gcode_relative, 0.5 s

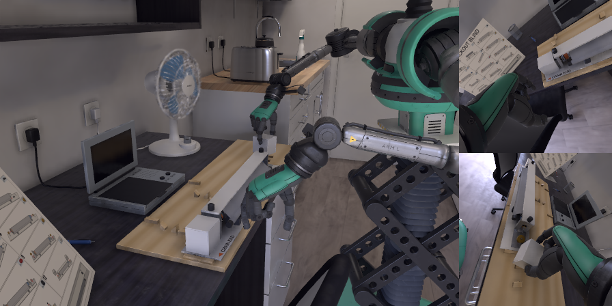R 426 -202 103, -1 1 -100, 58 82 0, 35, tips 15 12 124, 15 77 125, 6 45 62, -10 43 56, -22 41 51. L 426 433 121, -2 0 -100, -100 1 2, 44, tips 15 -6 125, 14 -86 126, 7 -44 74, -10 -40 66, -21 -39 59. Base. Camera 440 1130 511, 8 -94 -33, -100 -9 0

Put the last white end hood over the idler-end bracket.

T1 G91 G1 X0.6 Y9.4 Z1.6 A0.3 B-0.3 C20.7 S19.1
T2 G91 G1 X0.0 Y0.0 Z0.0 A0.0 B0.0 C0.0 S43.9
